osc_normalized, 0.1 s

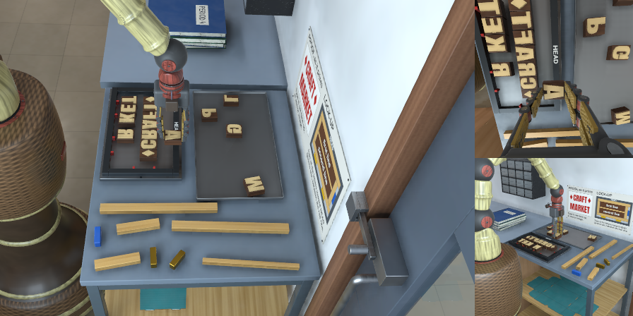R 538 -46 99, 1 0 -100, 100 3 1, 49. Base. Camera 573 -1047 1197, 10 63 -77, 99 -5 9

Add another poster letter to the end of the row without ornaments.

[-0.163, -0.002, -0.003, 0.000, 0.000, 0.000, 0.39, 0.000, 0.000, 0.000]
